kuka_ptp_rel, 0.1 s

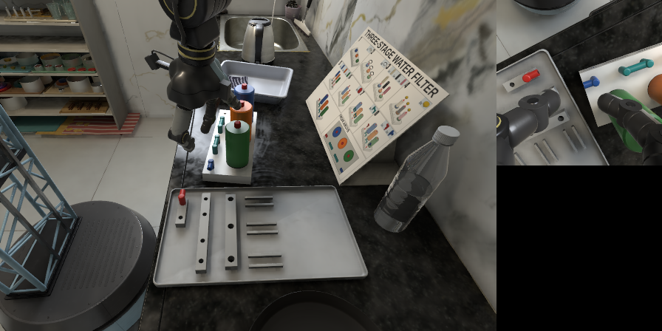R joints 19 50 1 116 13 22 -90, 568 -144 162, -9 13 -99, 52 85 6, 39, tips 0 -32 176, 30 122 159, 0 30 178, -30 123 158. Torso joints 765. Base. Camera 618 -618 516, 9 72 -69, 99 -10 3

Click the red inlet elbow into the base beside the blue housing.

PTP_REL {A1 1.89, A2 -0.19, A3 0.39, A4 0.69, A5 4.09, A6 -0.40, A7 4.26}
GRIP(39.4)
